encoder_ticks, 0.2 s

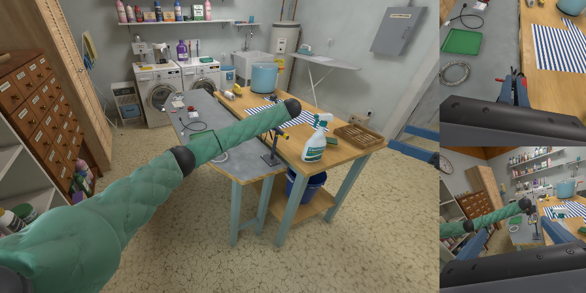R joints 17 35 12 131 -93 63 -17, 656 -288 1251, 58 81 -7, 81 -59 -2, 110. L joints 66 11 -60 71 10 -93 -105, 1054 54 1034, 63 42 -66, 55 -83 0, 7. Torso joints 734. Camera 148 22 1509, 77 25 -59, 31 -95 -1
2246,2445,2182,3540,995,2769,1857,110,2796,2178,1369,2852,2158,989,853,7,734

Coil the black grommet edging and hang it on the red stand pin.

2246,2445,2182,3540,995,2769,1857,110,2796,2176,1370,2848,2161,987,851,19,734
